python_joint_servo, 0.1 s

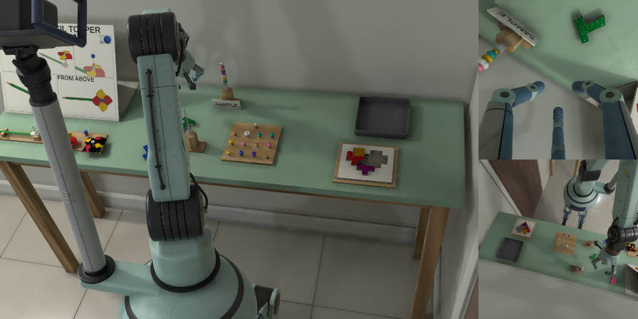R joints -19 16 104 -5 22 -79, 534 189 132, 42 17 -89, -21 97 8, 50, tips 0 -33 147, 29 17 147, -28 16 147. Torso joints 155. Base. Camera -732 -447 1239, 63 25 -73, 24 -96 -12
arm.servo_j([-0.328, 0.287, 1.820, -0.087, 0.381, -1.385])
arm.gripper.move(0.050)
arm.move_thumb(0.000, -0.033, 0.147)
arm.move_index(0.029, 0.017, 0.147)
arm.move_middle(-0.028, 0.016, 0.147)
torso.move(0.155)
base.move(0.000, 0.000, 0.000)

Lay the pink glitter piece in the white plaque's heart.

arm.servo_j([-0.415, 0.440, 1.575, -0.096, 0.582, -1.253])
arm.move_thumb(0.000, -0.032, 0.147)
arm.move_middle(-0.029, 0.016, 0.147)
